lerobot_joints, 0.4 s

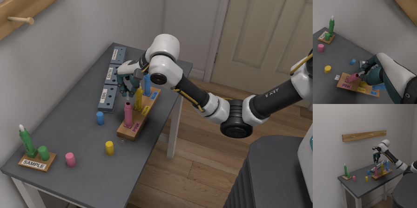R joints 22 15 114 0 -98 25, 502 -331 187, 3 2 -100, 91 -42 2, 3, tips 15 36 125, 25 55 126, 7 55 125, -10 42 59, -22 41 54. Torso joints 343. Base. Camera 377 353 833, 3 -71 -71, -99 -10 5
{"j1.pos": 21.8, "j2.pos": 14.8, "j3.pos": 113.8, "j4.pos": 0.3, "j5.pos": -97.7, "j6.pos": 25.3, "grip.pos": 3, "thumb_x.pos": 14.7, "thumb_y.pos": 36.4, "thumb_z.pos": 124.6, "index_x.pos": 24.7, "index_y.pos": 54.8, "index_z.pos": 126.4, "middle_x.pos": 6.7, "middle_y.pos": 54.6, "middle_z.pos": 125.2, "ring_x.pos": -9.9, "ring_y.pos": 42.0, "ring_z.pos": 59.2, "little_x.pos": -21.9, "little_y.pos": 40.9, "little_z.pos": 53.8, "t1.pos": 343.4, "forward.pos": 0.0, "left.pos": 0.0, "turn_left.pos": 0.0}

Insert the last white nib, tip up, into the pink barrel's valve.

{"j1.pos": 19.7, "j2.pos": 15.1, "j3.pos": 113.4, "j4.pos": 0.9, "j5.pos": -94.6, "j6.pos": 26.4, "grip.pos": 0, "thumb_x.pos": 16.9, "thumb_y.pos": 44.1, "thumb_z.pos": 122.5, "index_x.pos": 22.8, "index_y.pos": 49.8, "index_z.pos": 124.7, "middle_x.pos": 6.6, "middle_y.pos": 52.6, "middle_z.pos": 124.4, "ring_x.pos": -10.0, "ring_y.pos": 41.3, "ring_z.pos": 59.5, "little_x.pos": -21.6, "little_y.pos": 41.0, "little_z.pos": 53.8, "t1.pos": 343.4, "forward.pos": -0.1, "left.pos": -0.2, "turn_left.pos": 0.0}
